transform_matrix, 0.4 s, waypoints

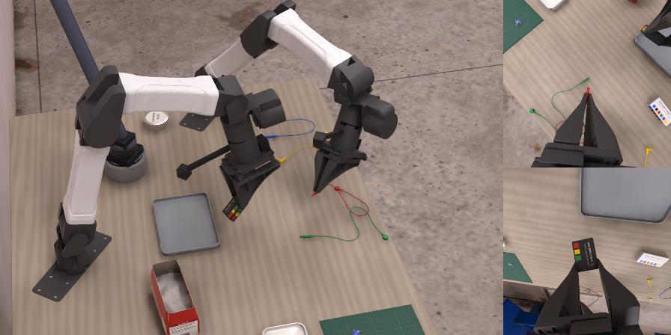R 334 -75 109, 23 6 -97, -79 59 -16, 34. L 469 28 111, -6 -52 -85, -96 26 -9, 5. Camera 908 -1196 1311, -33 67 -66, 90 44 0
right matrix: -0.561 -0.795 0.233 0.334 -0.808 0.587 0.056 -0.075 -0.182 -0.157 -0.971 0.109; gripper: 0.034
left matrix: -0.266 -0.962 -0.064 0.469 -0.816 0.260 -0.517 0.028 0.514 -0.085 -0.854 0.111; gripper: 0.005

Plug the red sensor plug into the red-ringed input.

right matrix: -0.253 -0.865 0.432 0.337 -0.952 0.144 -0.269 -0.065 0.170 -0.480 -0.861 0.114; gripper: 0.024
left matrix: -0.298 -0.952 -0.070 0.469 -0.801 0.289 -0.524 0.021 0.520 -0.100 -0.849 0.135; gripper: 0.000
